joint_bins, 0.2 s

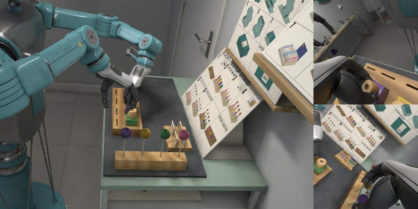R joints 143 70 -113 138 78 -78 71, 421 -259 213, 1 0 -100, 100 -3 1, 50, tips 15 14 125, 23 79 125, 7 79 126. L joints 92 12 -82 72 113 -73 -59, 484 -37 95, -1 0 -100, 41 91 0, 23, tips 18 -27 124, 24 -65 125, 6 -65 125. Torso joints 269. Base. Camera 376 -1062 715, 17 84 -52, 98 -12 13

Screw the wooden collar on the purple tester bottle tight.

128 128 128 128 128 128 128 133 128 128 128 128 128 128 128 128 128 127 113 132 102 135 101 88 22 127 129 128 128 127 128 128 127 128 128 128 128 128
